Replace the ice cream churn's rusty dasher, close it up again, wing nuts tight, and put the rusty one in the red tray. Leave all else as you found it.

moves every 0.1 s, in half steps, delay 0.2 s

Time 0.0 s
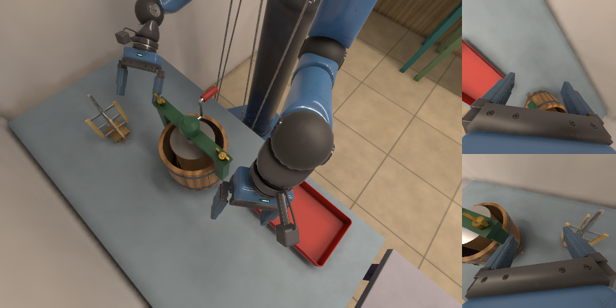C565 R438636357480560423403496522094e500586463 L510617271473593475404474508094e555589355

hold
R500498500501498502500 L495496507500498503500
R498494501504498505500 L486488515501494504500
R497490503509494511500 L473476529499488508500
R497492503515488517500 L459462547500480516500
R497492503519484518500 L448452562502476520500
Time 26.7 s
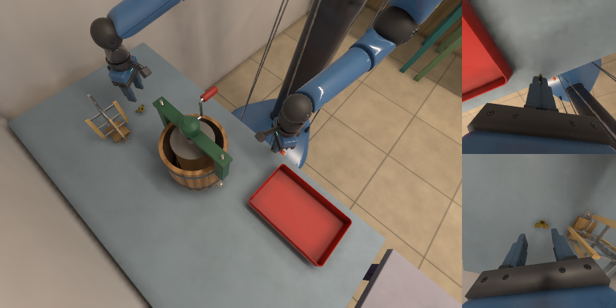C565 R423664384499600499476499403050e484573426 L549677338500600500480500598004e608590384

hold
hold
hold
hold
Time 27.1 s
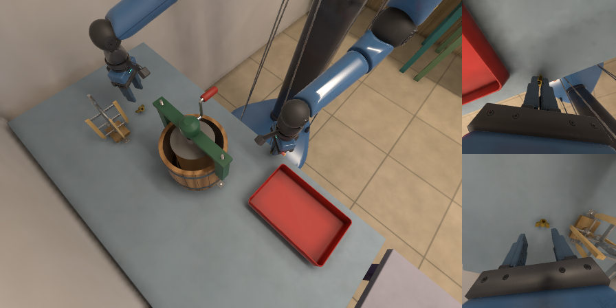C565 R423665385500600500476500403050e483572426 L549681338500600500480500598016e607590383

hold
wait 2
R500486500499504498500
R499468498498510494508
R495440494496518490500
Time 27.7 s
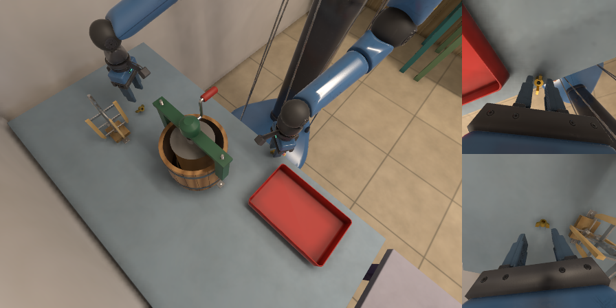C565 R423665385500600500476500403050e483572426 L549681338500600500480500598026e607590383

R493416492495526486510
R495406491494530484500
R496410493492528485500
R497430497495520488500
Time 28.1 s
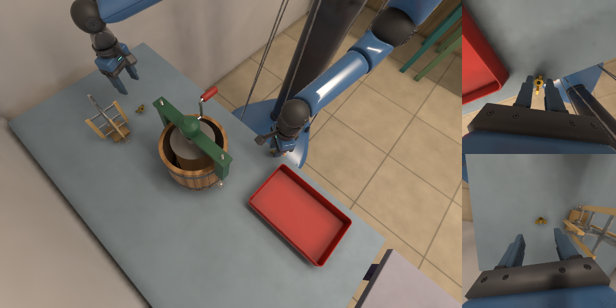C565 R422650384508600496460499408060e483573427 L549681338500600500480500598026e607590383

R499456498498512491500
R499480498499506496500
L500500500
hold
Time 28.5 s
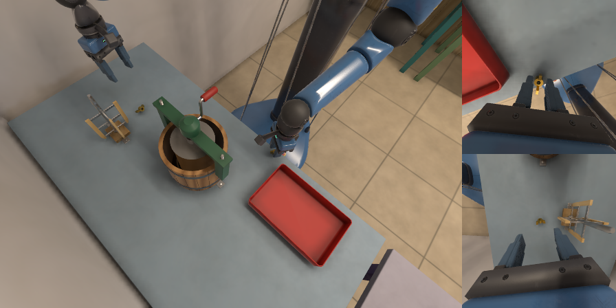C565 R421637383514599491449500414060e482573429 L549681338500600500480500598026e607590383

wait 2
R501502502
R501506502e500508500 L500498500e503508503
R500512500e500516500 Le505514503
R500518500e500520500 Le508520506
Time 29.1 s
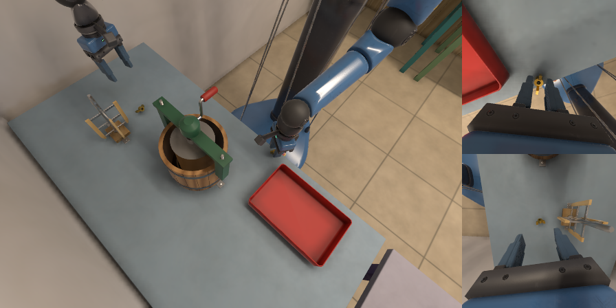C565 R421637383515598491448500414060e481573429 L549681338500600500480500598026e607590383

R500522500e500524500 Le508524506
R500526500e500528500 Le508528506
R500530500e500532500 Le508532506
R500534500e500536500 L500498500e508534506
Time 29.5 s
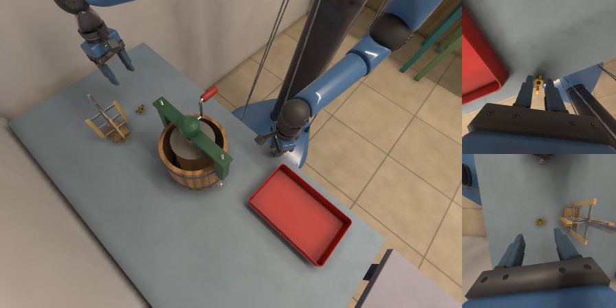C565 R421642383515598491448500414060e481577429 L549681338500600500480500598026e609594384

R500536500e500538500 Le509538508
R500538500e500540500 Le508540506
R500540500e500542500 Le507540505
R500542500e500542500 Le507540505
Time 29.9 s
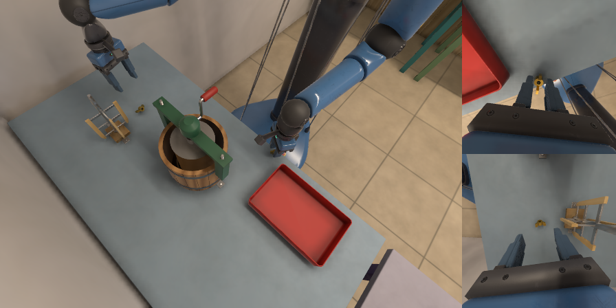C565 R421650383515598491448500414060e481584429 L549681338500600500480500598026e611602385

R500542500e500542500 Le505540503
R500540500e500542500 Le504540505
R500540500e500542500 Le503540503
R500538500e500542500 Le501540502
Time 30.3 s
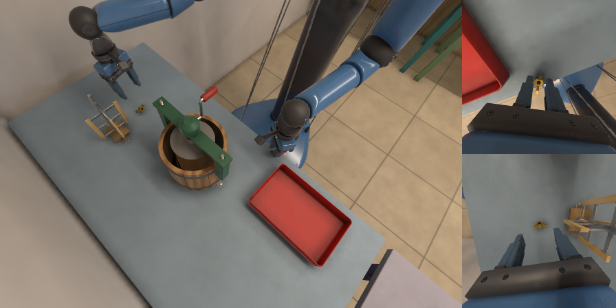C565 R421659383515598491448500414060e481593429 L549681338500600500480500598026e612611387

R500536500e501540502 Le501540502
R500534500e501536502 Le500536500
R501530502e501532502 Le500530500
R501526502e500526500 L500502500e500526500
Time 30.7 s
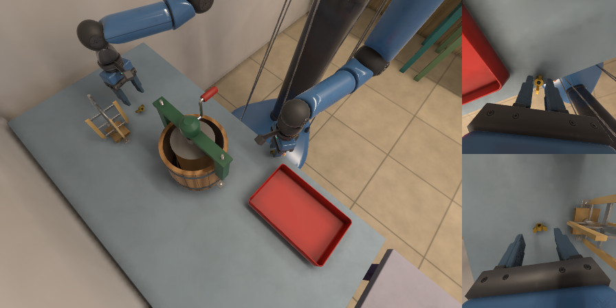C565 R421668383515598491448500414060e481603429 L549681338500600500480500598026e613620387

R500520500e500522500 Le499522498
R500516500e500516500
R502510499e500510500
R502506499e500506500
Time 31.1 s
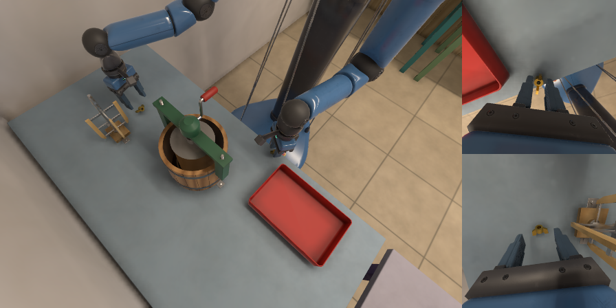C565 R421673383515598491448500414060e481609429 L549681338500600500480500598026e613626387

R500502500
hold
hold
hold
R501502502497500497500
